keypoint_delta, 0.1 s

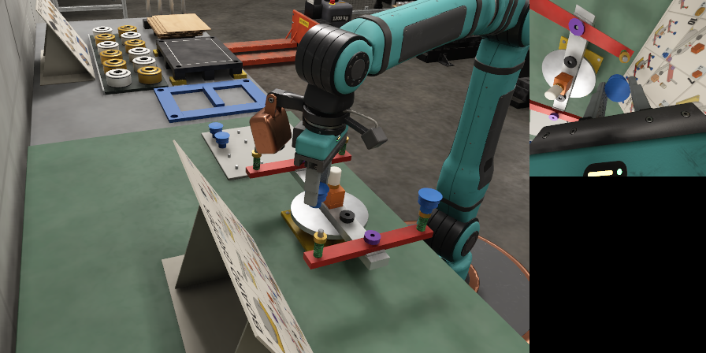R 103 428 625, 0 100 1, -45 1 -89, 35. Base. Camera 632, 2 54 84, 100 -4 0

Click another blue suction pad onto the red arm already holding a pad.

R510517472499500493504499503
